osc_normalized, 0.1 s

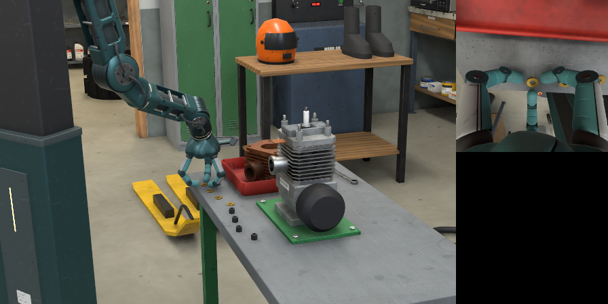R 424 -58 -2, 0 0 -100, -91 -41 0, 32, tips 0 -24 136, 21 12 136, -21 12 136. Base. Camera -1030 -1163 664, 78 55 -30, 57 -82 -3

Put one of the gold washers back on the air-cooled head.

[0.000, 0.000, 0.000, 0.000, 0.000, 0.000, 0.69, 0.000, 0.019, 0.000, -0.012, -0.006, 0.000, 0.013, -0.006, 0.000, 0.000, 0.000, 0.000]
